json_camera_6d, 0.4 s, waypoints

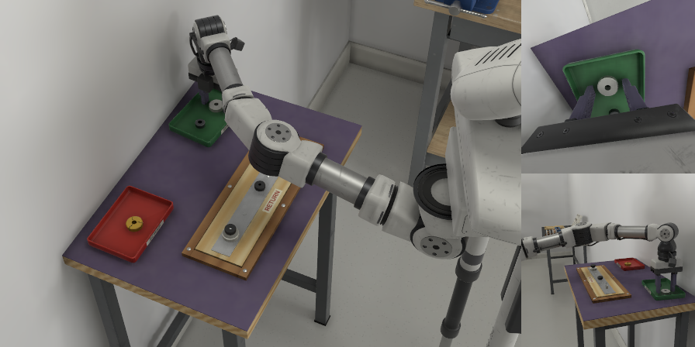R -109 -171 2106, 2 65 76, 87 37 -34, 50. Base. Camera 1496, -3 -66 -75
{"arm": {"position": [-0.109, -0.171, 2.106], "rotation": [0.499, -0.667, 0.554, 0.866, 0.368, -0.337], "gripper": 0.050}, "base": [0.000, 0.000, 0.000]}

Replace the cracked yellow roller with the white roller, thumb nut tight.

{"arm": {"position": [-0.109, -0.171, 2.107], "rotation": [0.499, -0.667, 0.553, 0.867, 0.369, -0.337], "gripper": 0.024}, "base": [0.000, 0.000, 0.000]}
